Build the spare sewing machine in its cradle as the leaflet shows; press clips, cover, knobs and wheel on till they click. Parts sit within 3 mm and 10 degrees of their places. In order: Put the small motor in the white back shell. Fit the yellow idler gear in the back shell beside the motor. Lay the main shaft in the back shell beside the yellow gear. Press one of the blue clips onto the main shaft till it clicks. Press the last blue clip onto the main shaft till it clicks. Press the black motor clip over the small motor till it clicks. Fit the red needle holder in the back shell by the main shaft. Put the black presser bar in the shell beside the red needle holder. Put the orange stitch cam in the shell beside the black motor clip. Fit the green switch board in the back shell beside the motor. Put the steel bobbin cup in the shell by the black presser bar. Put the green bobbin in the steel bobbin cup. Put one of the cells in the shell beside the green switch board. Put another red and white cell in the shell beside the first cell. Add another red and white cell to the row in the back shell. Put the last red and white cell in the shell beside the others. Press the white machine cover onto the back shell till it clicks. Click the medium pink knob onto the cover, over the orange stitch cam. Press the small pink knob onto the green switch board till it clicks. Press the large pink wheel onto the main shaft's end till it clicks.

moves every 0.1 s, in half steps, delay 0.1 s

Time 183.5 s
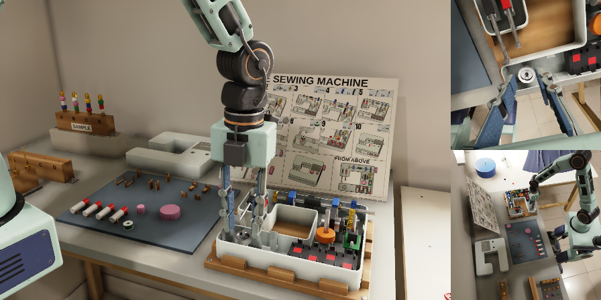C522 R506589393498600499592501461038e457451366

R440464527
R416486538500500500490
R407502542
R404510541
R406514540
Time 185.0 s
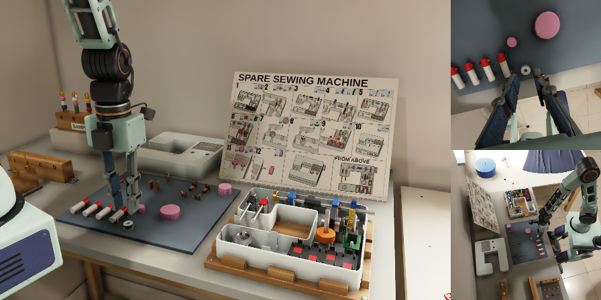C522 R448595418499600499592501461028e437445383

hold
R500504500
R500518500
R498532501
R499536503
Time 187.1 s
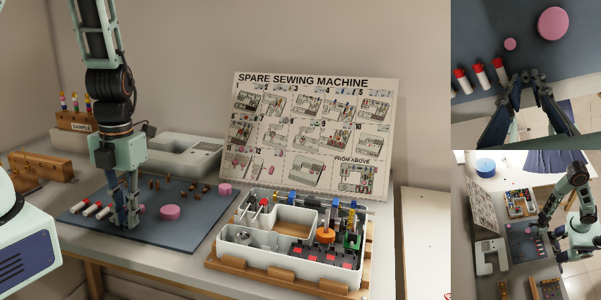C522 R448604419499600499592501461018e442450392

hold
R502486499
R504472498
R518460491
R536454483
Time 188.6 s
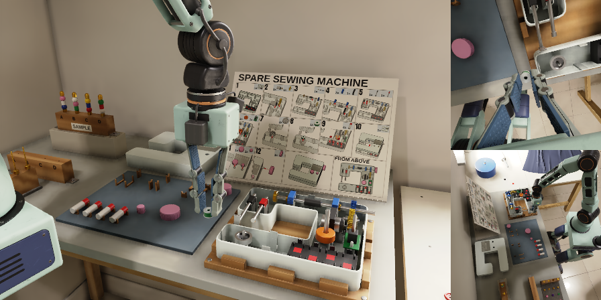C522 R496585397497600500592502461018e451448366

R566500471
R546504479
R524502490
hold
R500500500
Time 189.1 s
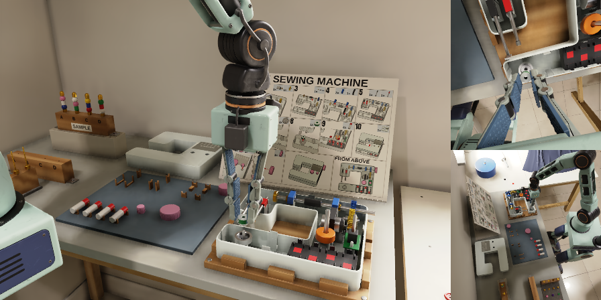C522 R507585392498600499592502461018e456450364

hold
R500502500
R500514500
R498526501
R498526501
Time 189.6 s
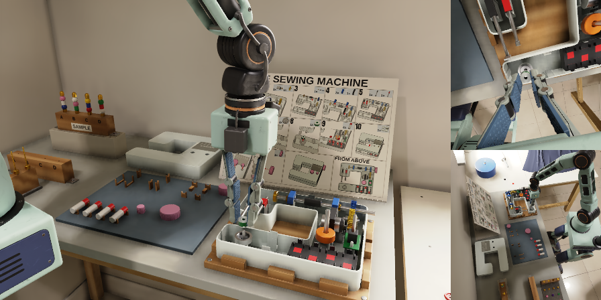C522 R507588392498600499592502461018e458452365

R501518502
R500516500
R500518500
R498516501
R498514501
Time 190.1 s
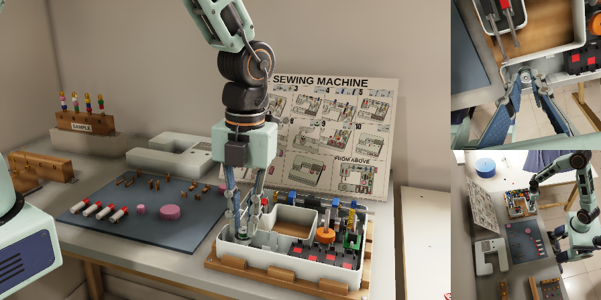C522 R507593392498600499592501461018e461454366

hold
hold
hold
R500502500500500500510
R500502500500500500507
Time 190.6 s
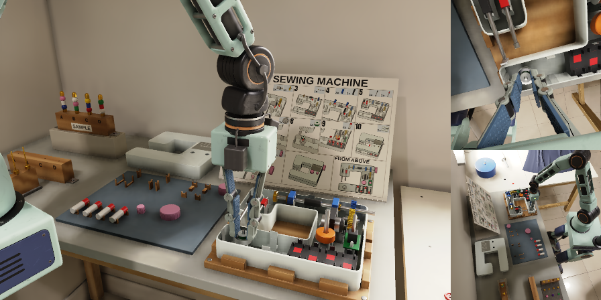C522 R507594392498600499592501461020e462454366

hold
hold
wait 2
R500484500
R497466503
R480456510
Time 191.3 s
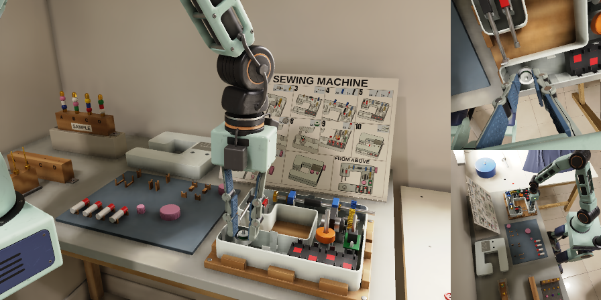C522 R507592392498600499592501461025e459452365

R459458521
R436472535
R419490544500500500495
R411502547
R411506547e471490514
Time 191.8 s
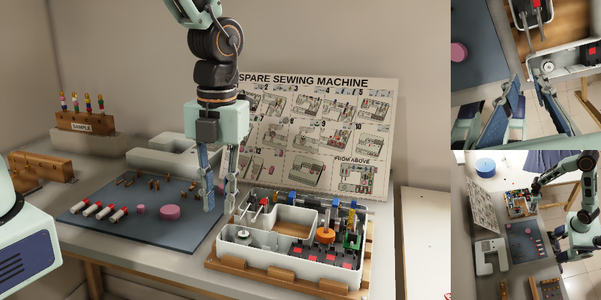C522 R492585401499600499592501461022e446446369

R413510546e476494514
R415512546
R411514547
R413514546
R415516546
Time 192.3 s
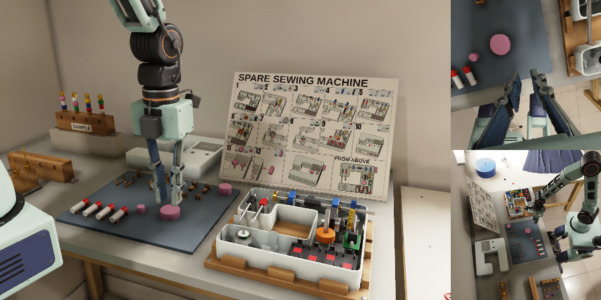C522 R467588414499600499592500461021e439444375

R413518546
R416520543
R424520542
R440520533
R459518521
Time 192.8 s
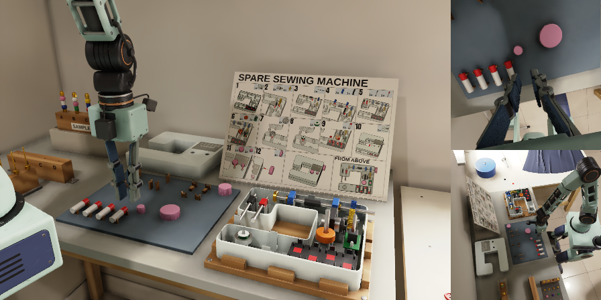C522 R445593426499600498592500461021e436446385

R479510511
hold
hold
hold
R500518500
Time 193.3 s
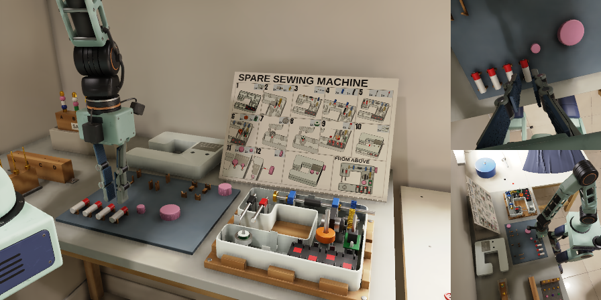C522 R441594428499600499592501461021e436447387

R500536500501500502500
R500538500
R500528500
R497520499
R498512501
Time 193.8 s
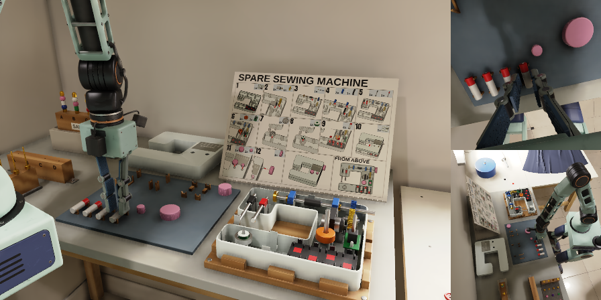C522 R441602428498600499592502461021e439451395

R500506500
hold
hold
R500500500500500500479
hold
